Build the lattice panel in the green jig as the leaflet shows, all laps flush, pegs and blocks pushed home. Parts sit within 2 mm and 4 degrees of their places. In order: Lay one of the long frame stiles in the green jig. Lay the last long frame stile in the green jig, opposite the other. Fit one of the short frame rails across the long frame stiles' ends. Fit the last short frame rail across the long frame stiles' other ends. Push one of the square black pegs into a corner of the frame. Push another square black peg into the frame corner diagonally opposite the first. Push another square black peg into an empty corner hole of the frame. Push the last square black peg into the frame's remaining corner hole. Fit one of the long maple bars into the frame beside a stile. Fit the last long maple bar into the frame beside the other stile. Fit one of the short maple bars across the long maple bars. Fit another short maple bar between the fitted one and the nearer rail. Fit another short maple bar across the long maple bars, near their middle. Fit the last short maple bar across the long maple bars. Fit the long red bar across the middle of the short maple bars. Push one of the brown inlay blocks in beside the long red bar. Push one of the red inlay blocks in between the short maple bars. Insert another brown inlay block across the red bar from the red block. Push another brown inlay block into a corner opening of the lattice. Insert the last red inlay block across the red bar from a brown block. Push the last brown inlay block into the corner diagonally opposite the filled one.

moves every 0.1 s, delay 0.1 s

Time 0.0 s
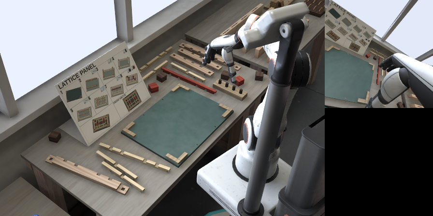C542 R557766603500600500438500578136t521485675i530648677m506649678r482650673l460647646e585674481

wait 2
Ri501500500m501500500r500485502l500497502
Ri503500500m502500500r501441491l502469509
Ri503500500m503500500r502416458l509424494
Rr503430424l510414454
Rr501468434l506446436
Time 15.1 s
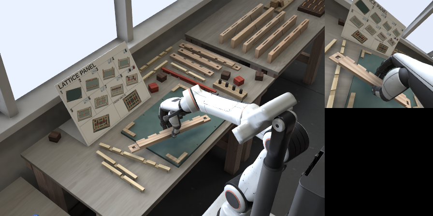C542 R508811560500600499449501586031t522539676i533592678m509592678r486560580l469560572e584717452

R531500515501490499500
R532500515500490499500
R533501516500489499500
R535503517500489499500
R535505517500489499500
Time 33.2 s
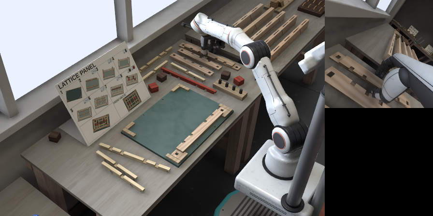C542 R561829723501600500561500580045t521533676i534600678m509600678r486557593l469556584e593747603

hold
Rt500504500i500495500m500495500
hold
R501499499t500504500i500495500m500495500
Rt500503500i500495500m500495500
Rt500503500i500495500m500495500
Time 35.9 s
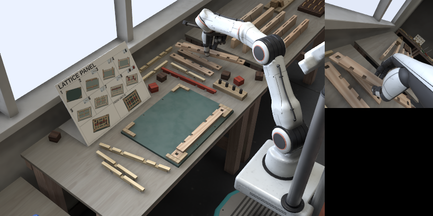C542 R559812702501600500542499591031t521539676i533591678m509591678r486560580l469560572e601727583

R495498447499485500500
R495499447499484501500
R493499448498484501500
R490499449498484500500
R486498449499484500500
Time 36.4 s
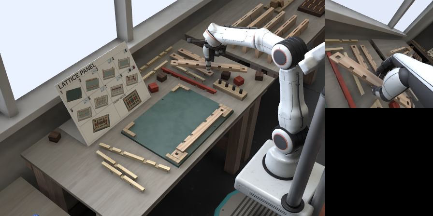C542 R555811674500600501514499599031t521539676i533591678m509591678r486560580l469560572e613716559

R481498450499483500500
R477498453498482500500
R472499457498482500500
R467499459498482501500
R462499463498482501500
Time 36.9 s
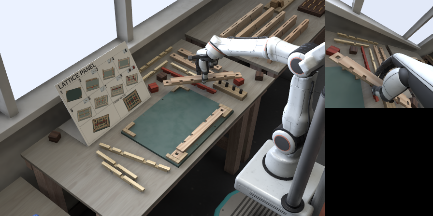C542 R544811648501600501482499598031t521539676i533591678m509591678r486560580l469560572e623713544

R458499467498482501500
R456499470498482501500
R455499473498482501500
R454499475499483501500
R454499474499483501500
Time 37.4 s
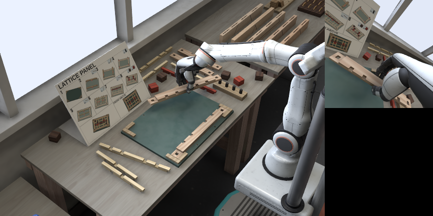C542 R522811630501600500450500587031t521539676i533591678m509591678r486560580l469560572e621713545

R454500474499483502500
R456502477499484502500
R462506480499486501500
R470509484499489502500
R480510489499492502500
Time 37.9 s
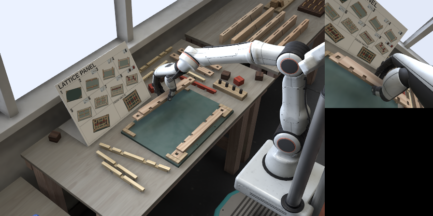C542 R499813616502600500427501568031t521539676i533591678m509591678r486560580l469560572e611714549

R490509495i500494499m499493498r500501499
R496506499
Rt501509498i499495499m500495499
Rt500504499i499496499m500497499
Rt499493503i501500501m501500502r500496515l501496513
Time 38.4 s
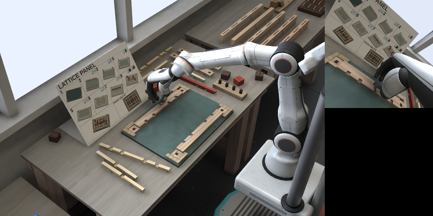C542 R493817613501600500422501563010t523553673i533585677m508584676r486561579l469560572e607715551

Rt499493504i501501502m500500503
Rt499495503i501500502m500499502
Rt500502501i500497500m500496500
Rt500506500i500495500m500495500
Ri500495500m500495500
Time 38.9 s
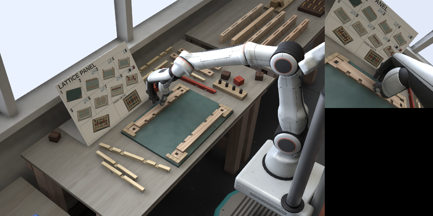C542 R493817613500600500422500563013t522548677i534583678m509582678r486557594l469556585e608715551

Rt500505500i500495500m500495500
Rt500502500m500498500
Rt500493500i500508500m500509500
Rt500487500i500515500m500516500
Rt500483500i500519500m500519500
